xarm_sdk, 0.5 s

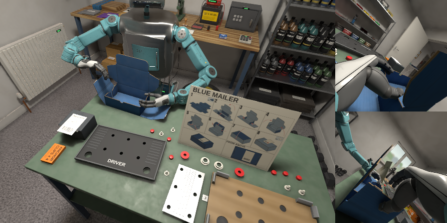R 557 -102 963, 15 62 -77, 17 75 64, 59, tips 15 7 124, 21 80 125, 4 81 125. L 568 138 893, -7 -99 -12, -99 8 -9, 55, tips 19 -12 125, 21 -81 125, 8 -84 125. Base. Camera 1263 419 1540, -70 -14 -70, -26 96 6
right.set_servo_cartesian([557.4, -101.7, 962.7, 140.6, 0.2, 166.9])
right.set_gripper_position(519)
right.move_thumb(14.9, 7.1, 124.4)
right.move_index(21.0, 80.4, 125.3)
right.move_middle(4.0, 80.9, 125.4)
left.set_servo_cartesian([567.8, 138.1, 893.5, -142.4, -81.5, -132.0])
left.set_gripper_position(488)
left.move_thumb(19.1, -12.5, 124.6)
left.move_index(21.0, -81.3, 125.4)
left.move_middle(7.9, -83.9, 124.9)
base.move(0.0, 0.0, 0.0)

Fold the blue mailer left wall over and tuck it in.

right.set_servo_cartesian([552.9, -94.2, 960.8, 145.7, -0.2, 166.9])
right.set_gripper_position(505)
right.move_thumb(14.5, 10.1, 124.2)
right.move_index(21.0, 80.8, 125.3)
right.move_middle(4.1, 81.1, 125.5)
left.set_servo_cartesian([567.6, 137.8, 884.5, -149.8, -82.1, -124.8])
left.set_gripper_position(484)
left.move_thumb(15.0, -12.9, 124.3)
left.move_index(21.0, -81.6, 125.4)
left.move_middle(4.6, -82.1, 124.9)
base.move(0.0, -0.1, 0.0)
